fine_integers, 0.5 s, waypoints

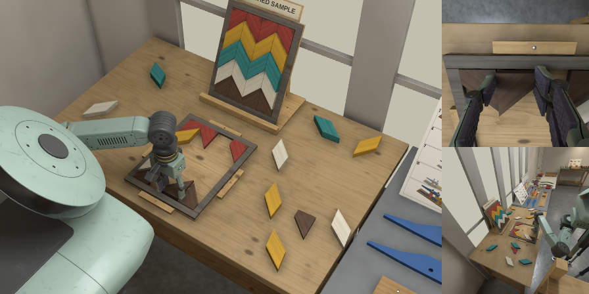R 518 64 893, 0 0 -100, -1 100 0, 54. Base. Camera -202 -659 2177, 54 40 -74, 57 -82 -3
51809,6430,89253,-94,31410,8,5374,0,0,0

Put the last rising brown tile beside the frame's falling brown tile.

51635,6298,88843,-102,31406,5,4900,-60,-27,-2
